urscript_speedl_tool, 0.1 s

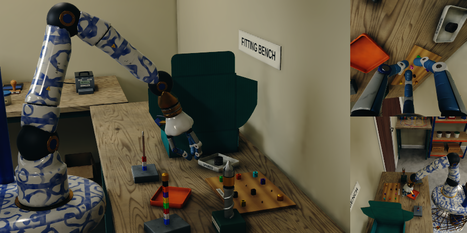R 34 595 1520, 35 93 8, 91 -36 23, 18, tips 0 -8 147, 18 11 146, -18 11 147. Base. Camera 1554, -1 30 96, 100 3 0

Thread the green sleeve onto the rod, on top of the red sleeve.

speedl(in_tool([-0.028, 0.124, 0.161, -0.04, -0.02, -0.08]), a=5)
rq_move(224)
set_thumb([0.000, 0.000, 0.000])
set_index([0.000, 0.000, 0.000])
set_middle([0.000, 0.000, 0.000])
set_base([0.000, 0.000, 0.00])
